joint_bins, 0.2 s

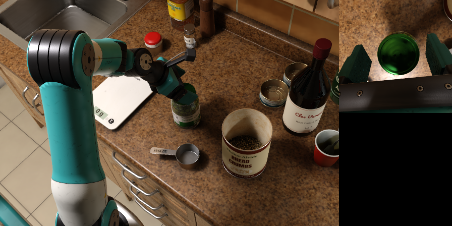R joints -32 24 122 33 13 -132, 665 3 163, 51 -31 -80, -51 -86 1, 85. Torso joints 748. Camera 205 -461 986, 37 44 -82, 64 -76 -12

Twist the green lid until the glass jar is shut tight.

152 122 118 85 154 89 231 128
